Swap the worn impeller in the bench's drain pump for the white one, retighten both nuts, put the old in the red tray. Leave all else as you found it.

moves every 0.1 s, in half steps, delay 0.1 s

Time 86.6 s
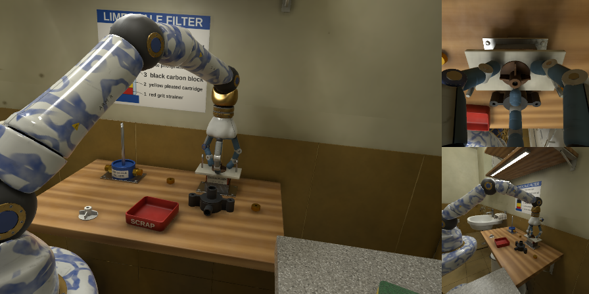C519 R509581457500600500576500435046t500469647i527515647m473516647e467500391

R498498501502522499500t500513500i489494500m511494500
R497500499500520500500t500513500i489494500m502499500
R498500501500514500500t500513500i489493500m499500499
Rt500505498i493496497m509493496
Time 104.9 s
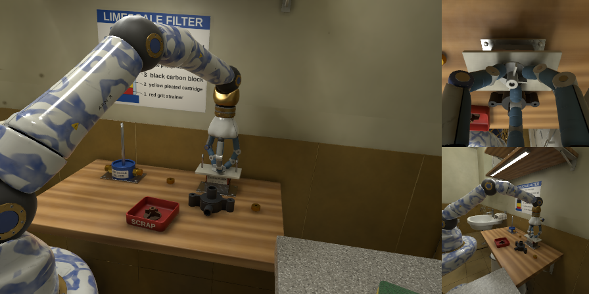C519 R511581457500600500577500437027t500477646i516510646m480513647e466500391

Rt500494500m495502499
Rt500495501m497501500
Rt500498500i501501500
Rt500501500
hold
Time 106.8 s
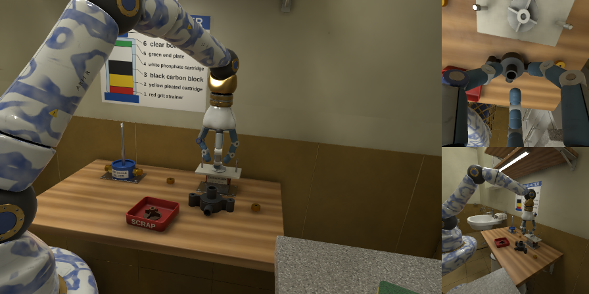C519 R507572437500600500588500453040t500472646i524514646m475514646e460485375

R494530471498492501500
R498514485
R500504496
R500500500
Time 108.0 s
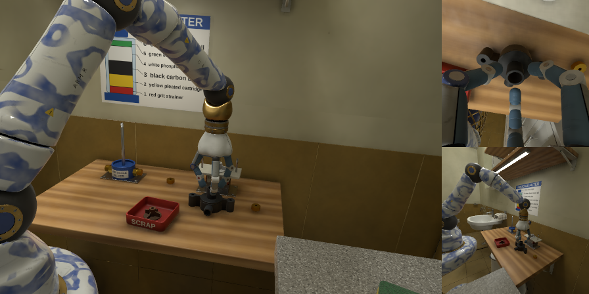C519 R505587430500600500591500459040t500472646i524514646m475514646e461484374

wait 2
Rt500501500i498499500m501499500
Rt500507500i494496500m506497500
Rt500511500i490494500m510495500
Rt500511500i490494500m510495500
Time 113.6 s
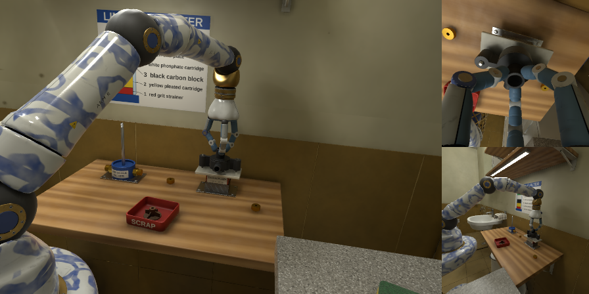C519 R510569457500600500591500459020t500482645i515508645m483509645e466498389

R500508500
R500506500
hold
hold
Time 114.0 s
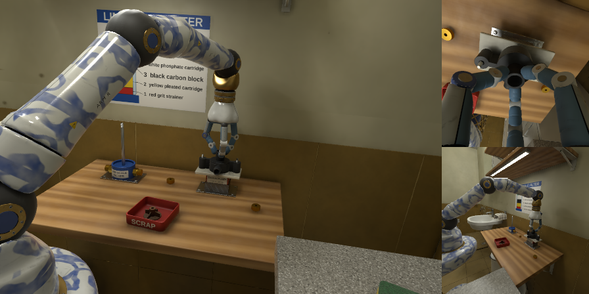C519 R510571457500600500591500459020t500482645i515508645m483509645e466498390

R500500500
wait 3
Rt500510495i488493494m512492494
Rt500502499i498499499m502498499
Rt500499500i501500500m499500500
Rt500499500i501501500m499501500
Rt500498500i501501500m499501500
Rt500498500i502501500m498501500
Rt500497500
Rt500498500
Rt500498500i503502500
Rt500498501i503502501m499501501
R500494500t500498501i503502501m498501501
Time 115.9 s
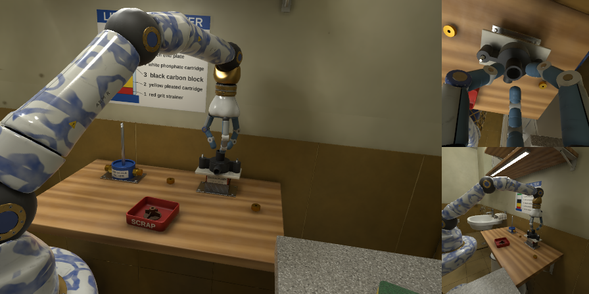C519 R511565456500600500593500462034t500475647i521512646m478512646e466498389

R552478443501464502500
R565512430499454503500
R567540429498452501500
R562558432500452500500
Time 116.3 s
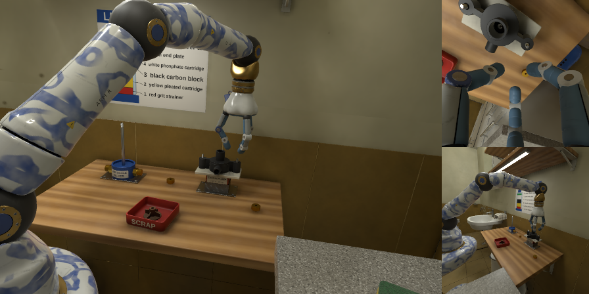C519 R522563444499600500599501490035t500475647i522513646m478512646e470495382

R556572438500452500500
R546578449500452500500
R536582462500452500500
R522574475500458500500
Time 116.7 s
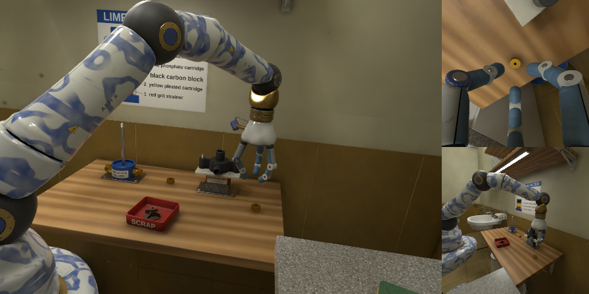C519 R534581431500600500595500530035t500475647i522513646m478512646e479497376

R512556488500470500500
R504536495500482500500
R502516499
R500504500502498499500
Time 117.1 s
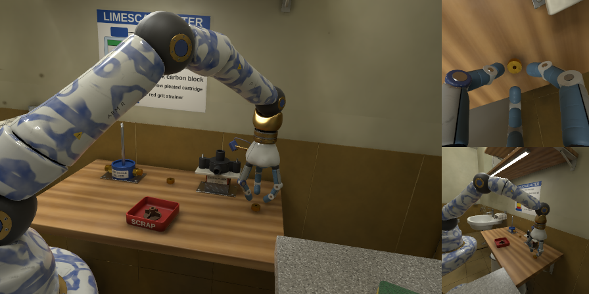C519 R536590429499600500590501544035t500475647i522513646m478512646e482499376

hold
hold
R500506500500488500500
R500514500498472501500
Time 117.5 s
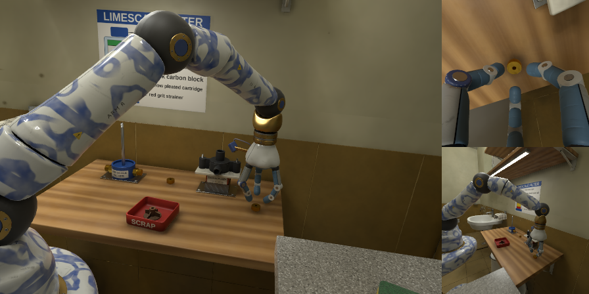C519 R536590429500600501589500546035t500475647i522513646m478512646e482499376

R499518498498452501500
R499520498500434500500e518508487
R501520497500434500500
R502518499500448500500
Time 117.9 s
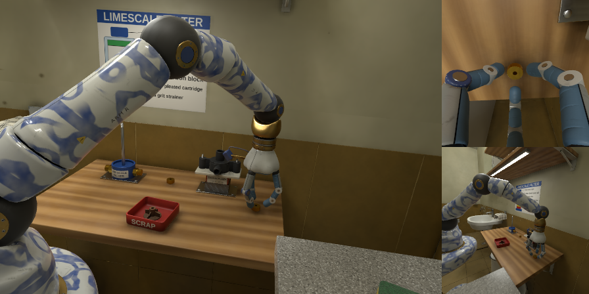C519 R536594429500600500564500576035t500475647i522513646m478512646e484501375

R501518502500468500500
R500516500500486500500
R500510500
hold
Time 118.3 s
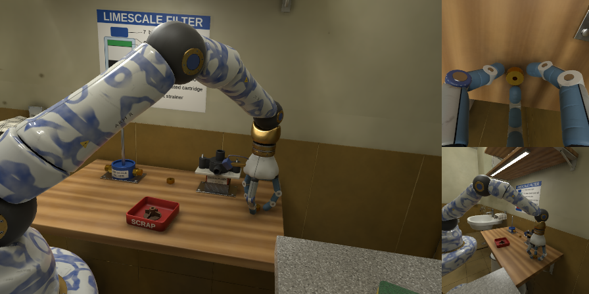C519 R536598429500600500547500588035t500475647i522513646m478512646e487503374

Rm500501500
hold
Rt500503500i498499500m502499500
Rt500509500i493496500m507496500
Rt500507500i495497500m505497500
Rt500505498i493496498m507496498
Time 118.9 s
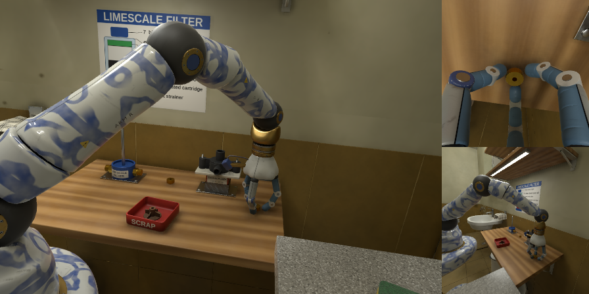C519 R536598429500600500548500588024t500481647i518510647m482510647e486502374

Rt500510495i486492493m514492493
Rt500516492i479488488m521488488
Rt500516492m520489488
hold
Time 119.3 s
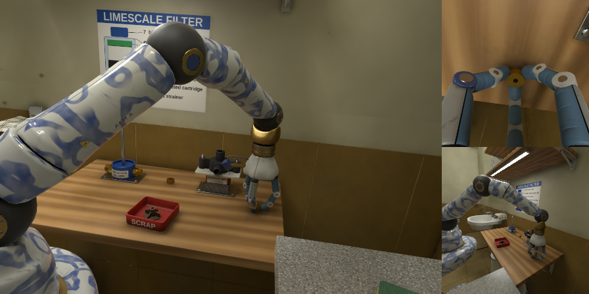C519 R536598429500600500548500588019t500483645i515509645m485508646e487503374

hold
Ri482488489
hold
hold
R500480500500498500500
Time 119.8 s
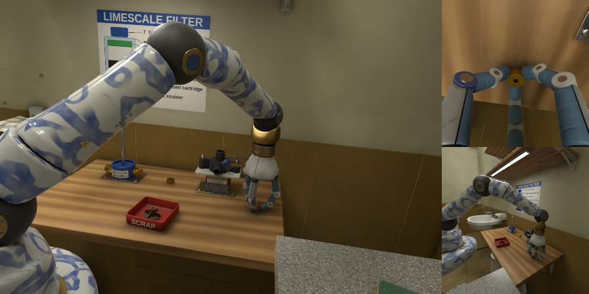C519 R536598429500600500548500588019t500483645i515509645m485508645e487503374

R498462501500490500500
R496450505500466500500
R494444513501440502500
R491444520501418502500
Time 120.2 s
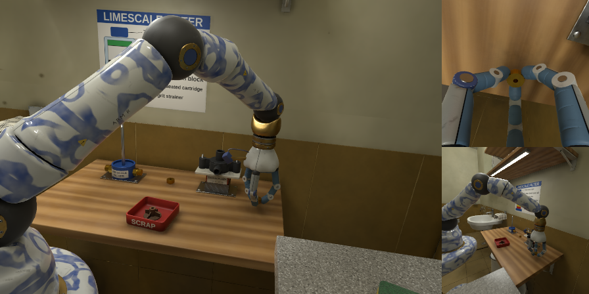C519 R536590430500600500531500595019t500483645i515509645m485508645e485500372

R488446523500406500500
R486450527498402501500
R484452531498400501500
R481456535501400502500
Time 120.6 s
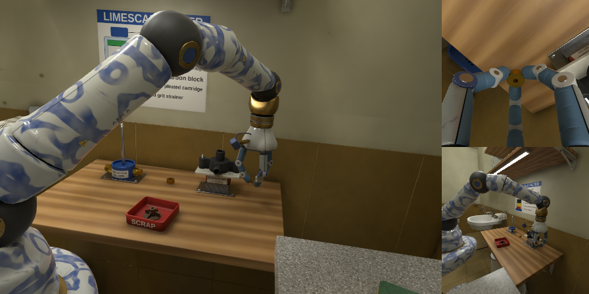C519 R533580434500600500472500596019t500483645i515509645m485508645e485499372

R481458537501400502500e508514509
R479460538499400503500e508518514
R478462541498400501500e504520521
R478466544500400500500
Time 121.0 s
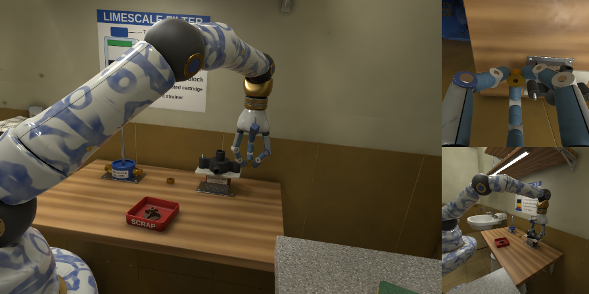C519 R529569443500600500409500542019t500483645i515509645m485508645e486503375

R476470545501402502500
R476478542501412502500
R479488538500426500500
R487504524500454500500
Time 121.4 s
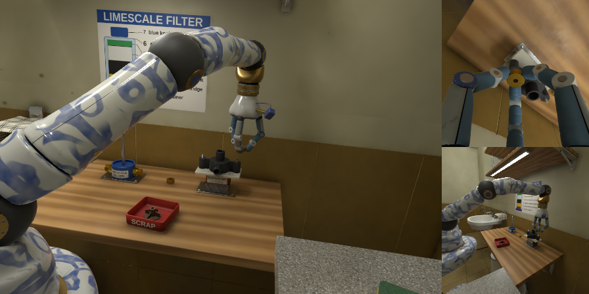C519 R524564452500600500402500481019t500483645i515509645m485508645e485507381

R496514509500480500500
R500512500i482487489
hold
hold
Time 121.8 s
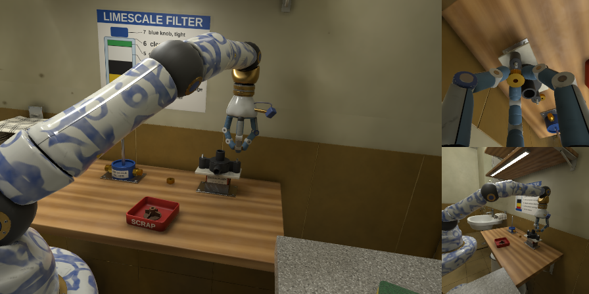C519 R522566455500600500408500460019t500483645i515509645m485508645e485509383

hold
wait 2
R502502499
R502506499
R499508498
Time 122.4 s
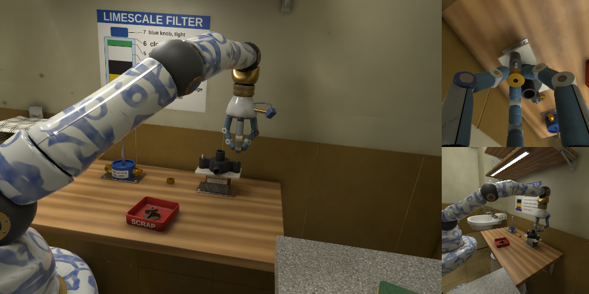C519 R523566455500600500408500460019t500483645i516508645m485508645e485509383

R499508498
R500508500
R500510500
R500510500
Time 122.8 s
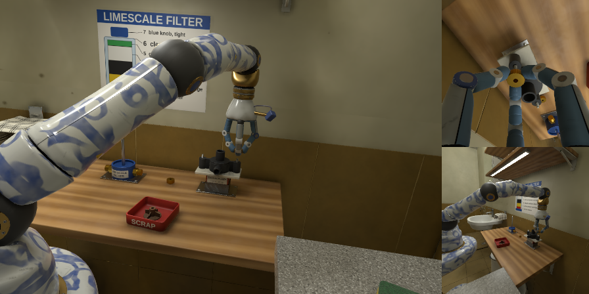C519 R523568455500600500408500460019t500483645i516508645m485508645e486509382

R500508500
R500508500
R500510500
R500510500
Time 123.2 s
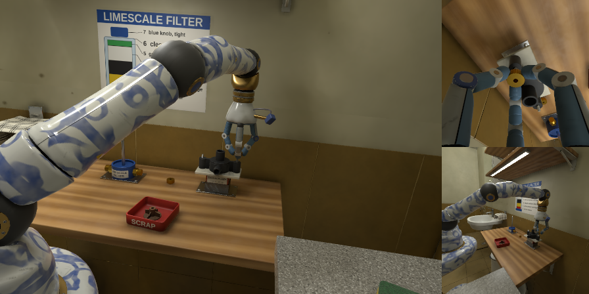C519 R523570455500600500408500460019t500483645i516508645m485508645e486509382

R500508500
R500508500
R500510500
R500508500
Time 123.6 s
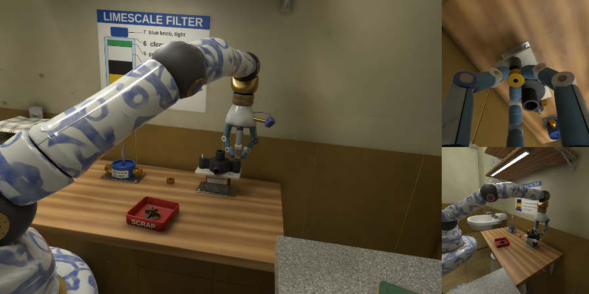C519 R522572455500600500408500460018t500483645i516508645m485508645e487510382

R500504500
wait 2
Rt500507497i490493495m509494495
Rt500499500i499500500m501500500
Ri501500500m499500500
Rt500499500i501500500m499501500
Rt500499500i501500500m499501500
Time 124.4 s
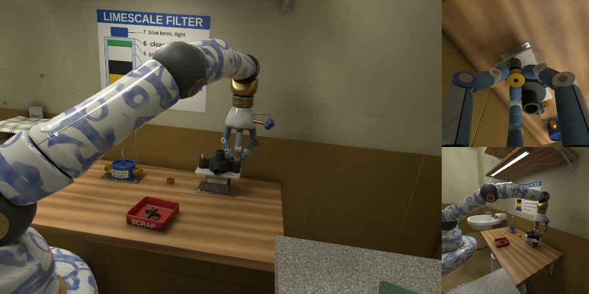C519 R523573455500600500408500460024t500481646i518510646m483510646e487510382

hold
Ri501500499m500500499
hold
R499496498500490500500
R497490499500474500500
R497488499501472502500
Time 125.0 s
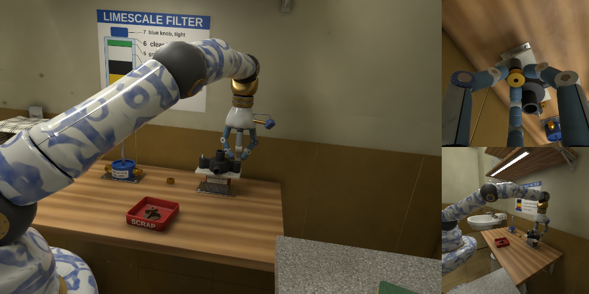C519 R522572455500600500412500452024t500481646i519510645m483510645e487509382

R497494499501484502500
hold
Rt500500499
hold
Rt500499501i498499501m501500502
R500498500500502500500t500498501
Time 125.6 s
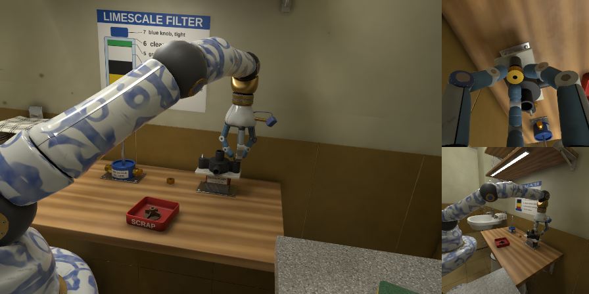C519 R522572454500600500416500446025t500479646i518510646m483509645e487509381

R500498500499504498500t500498501i497499501m502499501
Ri496498500m504498500
R500500500500502500500t500499500i495498500m504498500
R500500500500504500500t500513494i484491491m515491491
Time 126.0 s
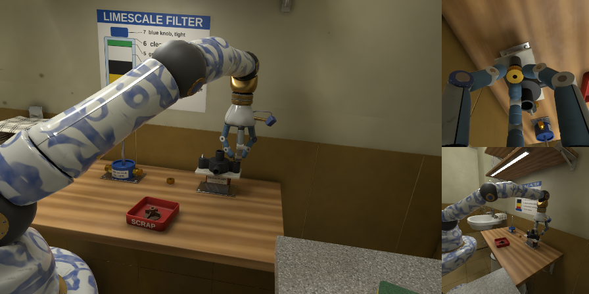C519 R522571454500600500415500448023t500477647i517509647m485509647e487509382

R500500500500512500500t500526486i470483477m530483477
R501500502500528500500t500533478i461478462m539478462
R501500502500554500500t500531480m537478464
R503506501500584500500t500525483i465481467m534480467
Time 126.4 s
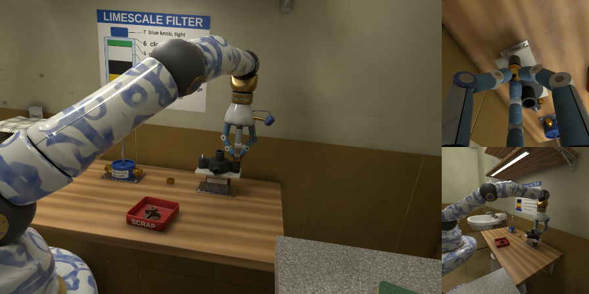C519 R522571454500600500407500462011t500486643i512506644m489506644e486509382

R503506501501602497500t500526482
R502506499499608498500
R502506499499610498500e493498504
R502506499499610498500
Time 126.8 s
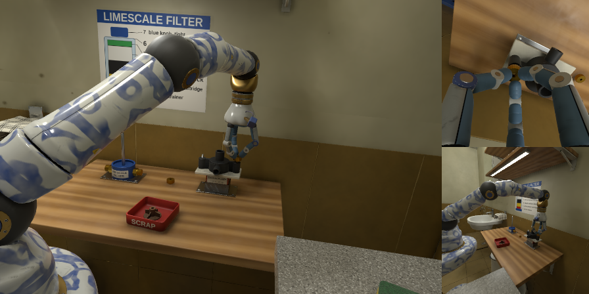C519 R522571455500600500410500544011t500486643i512506644m489506644e484507383

R501506497499610498500
R501506497499610498500
R501506497499610498500
R500506496497610499500
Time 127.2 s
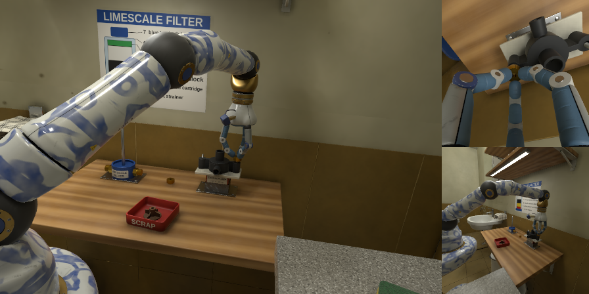C519 R522571455500600501471499596011t500486643i512506644m489506644e481506385

R500506496497610499500
R498506497499610498500
R497506495499610498500
R497506495498610501500
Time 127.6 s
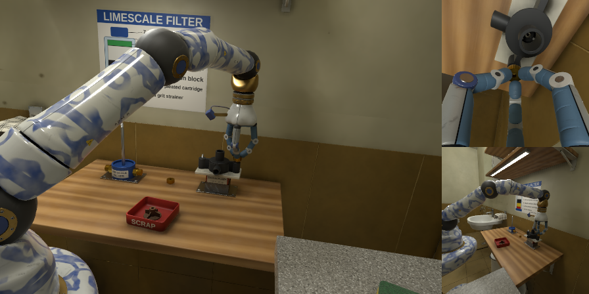C519 R523571455501600501540499591011t500486643i512506644m489506644e479505386

R496506498498608501500e492500507
R496504498497610499500
R495504499497610499500
R495504499498608501500
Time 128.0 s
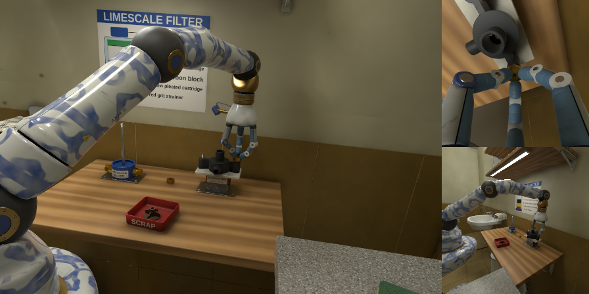C519 R523571455501600501594499533011t500486643i512506644m489506644e476504387

R496504500498608501500
R496504500498610501500
R496504500500610500500
R497504502500610500500
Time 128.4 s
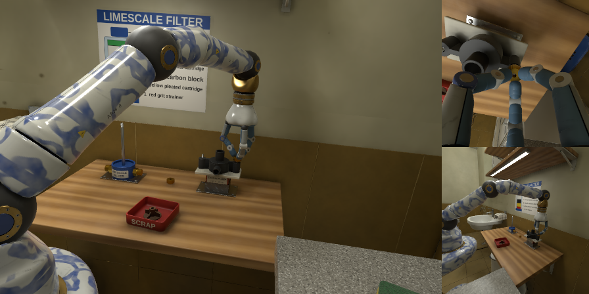C519 R523571454500600500589500454011t500486643i512506644m489506644e473504390

R497504502500608500500
R498504504500608500500
R498504504500610500500e494502509
R498504504500610500500
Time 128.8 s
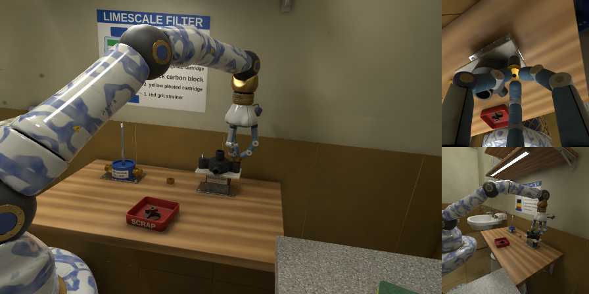C519 R522571454500600500529500404011t500486643i512506644m489506644e470504392

R499504503500600500500
R500504504500582500500
R500504504500556500500
R502504503500526500500
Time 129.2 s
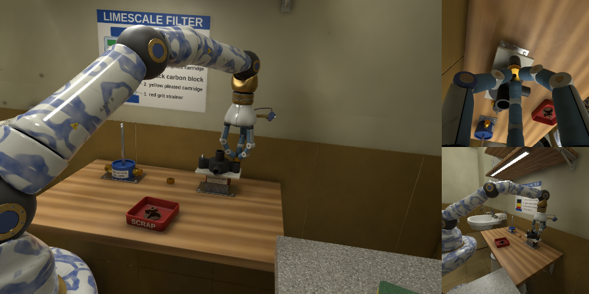C519 R522571454500600500460500409011t500487643i512506644m489507644e468504394

hold
hold
R501502502t500525483
R501500502500496500500t500518489i473485478m527484478
R501496502500480500500t500504498i490495494m509495494
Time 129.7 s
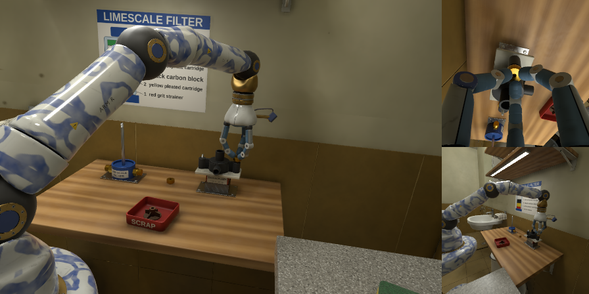C519 R522571454499600500458500409011t500486643i512506644m489506644e468504394

R501494502502458499500t500493503i505503501m494503501
R501494502502424499500t500491504i507505502m492505502
R499496503501396502500i509505503m491505503
R501500502499386503500t500496502i505503502m495503502
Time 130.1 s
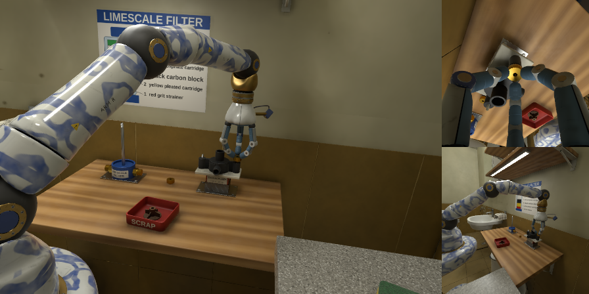C519 R522570454500600500509500400025t500479646i517510646m483510646e470504392

R500500500500384500500
R500500500501382502500
R499500498501382502500t500501500i499500500
R502500499501382502500e519500486
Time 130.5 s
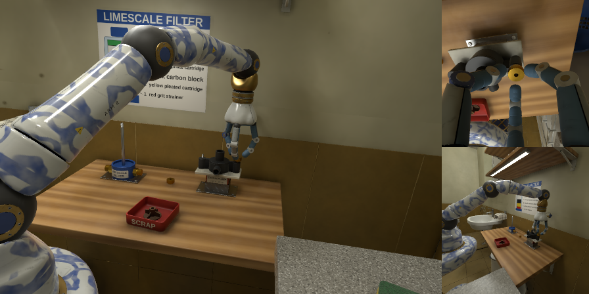C519 R522570454500600500582500443028t500478647i519511647m481511647e472503390

R498498501500382500500
R500500500498384501500
R500500500499384503500
R500500500499384503500
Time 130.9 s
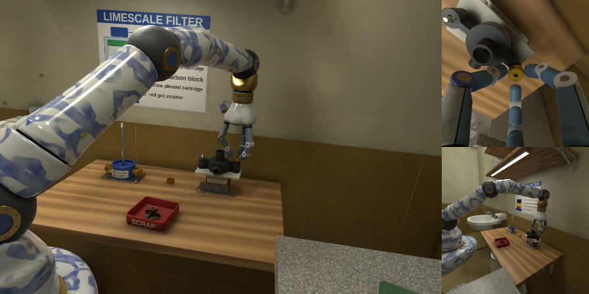C519 R522570455500600500596500527027t500479647i518511647m481511647e475504388

R500500500501382502500
R498500501501382502500
R500500500501382502500
R500500500500384500500
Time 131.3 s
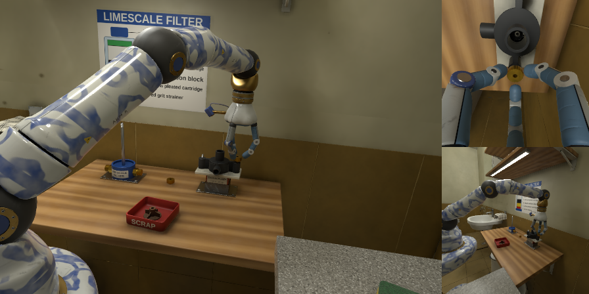C519 R522570455500600500550500587027t500479647i518511647m481511647e477504387

R500500500500384500500e517506490
R500500500498382501500
R500500500499382503500
R499500498499382503500
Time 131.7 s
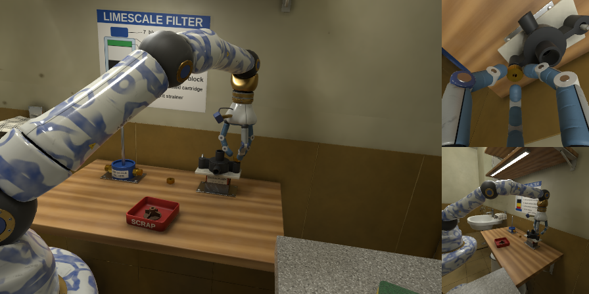C519 R522570455500600500455500589027t500479647i518511647m481511647e481506384

R499500498500384500500
R500500500500384500500
R498498501501382502500
R500500500501382502500
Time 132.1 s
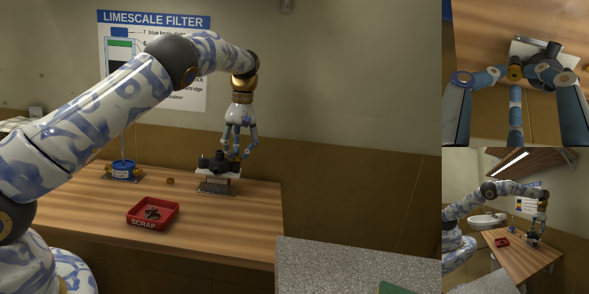C519 R522570455500600500405500533027t500479647i518511647m481511647e483507383

R500502500500386500500e518510491
R500506500498404501500
R500510500498426501500
R500508500500458500500
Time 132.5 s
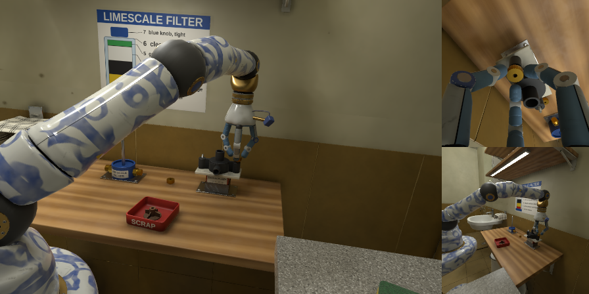C519 R522571455500600500412500452027t500479647i518511647m481511647e487509382

hold
R500498500500498500500m501501500
hold
hold
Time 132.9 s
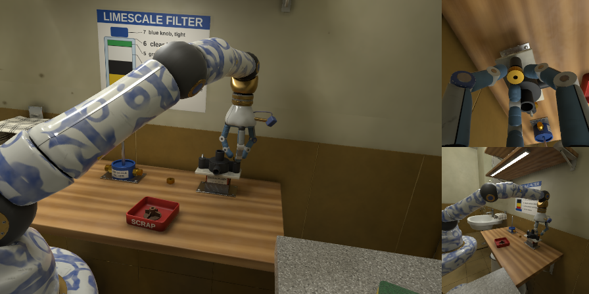C519 R522572455500600500416500446027t500479647i518511647m481510647e487509382

Rt500503500i498498500m503499500
R499500498500502500500t500506500i496497500m505498500
R499500498500504500500
Rt500501500i500499500m505497500
R498500501500504500500t500514493i484490491m516491491
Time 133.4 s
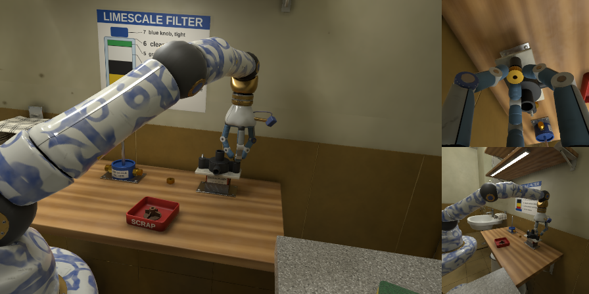C519 R522572454500600500415500448022t500481648i517510648m484509647e487509382

R498500501500506500500t500526485i470483478m529483479
R500500500500520500500t500530481i465481472m532481473
R500498500502538499500t500528483i467481474m529482476
R499498498502568499500t500528483m529482476
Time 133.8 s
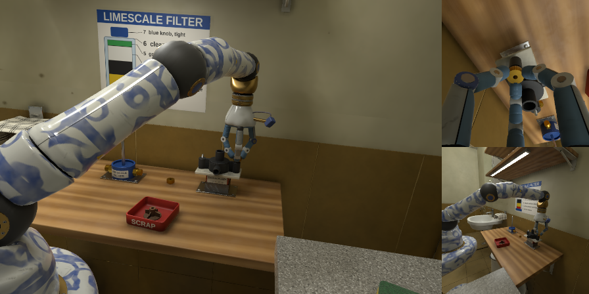C519 R522572455500600500409500458018t500483646i515510646m487508646e487509382

R499498498500594500500t500529482i468478472m530481474
R499498498500606500500t500530481i467478472m531481473
R499498498499610498500
R499498498499610498500
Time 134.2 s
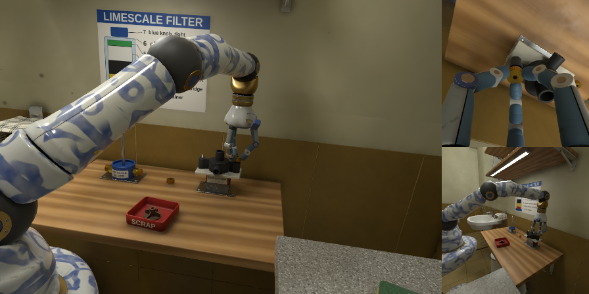C519 R522572455500600500403500526017t500483646i514510646m487508646e484507383

R499498498500608500500i468477472m532480473
R498498497500608500500e492494502
R496498498499610498500
R497498499499610498500
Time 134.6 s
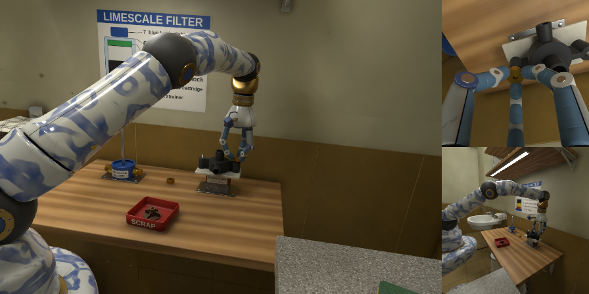C519 R523572454500600500461500592017t500483646i517504646m487510646e481506384

R496498500499604498500i464485472m531478472
R497502499499580498500t500528482i464493476m528474472
R497506499500552500500t500522486i466492476m527477474
R498506501500538500500
